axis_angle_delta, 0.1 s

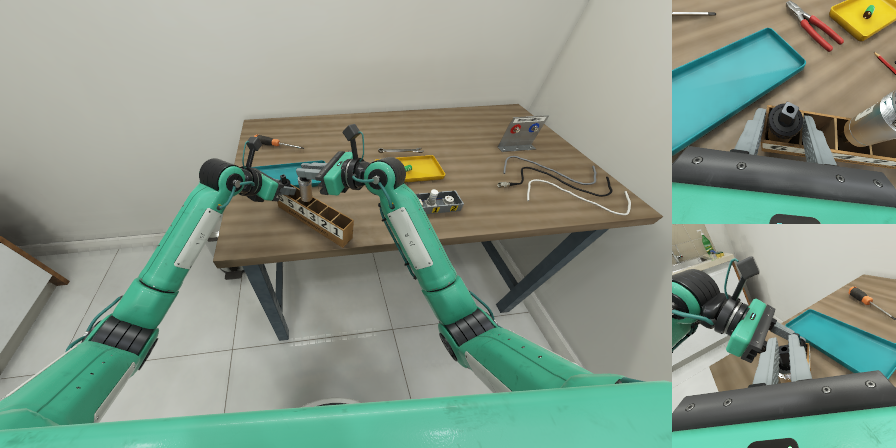R 662 40 174, 49 83 -26, 86 -51 -1, 13. L 716 105 76, 57 -51 -64, -67 -74 0, 43. Camera 134 -4 572, 66 -4 -75, -6 -100 0

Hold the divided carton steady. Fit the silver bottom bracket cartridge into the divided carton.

right position: -0.1 0.2 -0.1; rotation: 0.65 -0.71 -0.29 0.1; gripper: 0.0
left position: 0.0 0.0 0.0; rotation: 0.81 0.16 0.56 0.1; gripper: 3.7
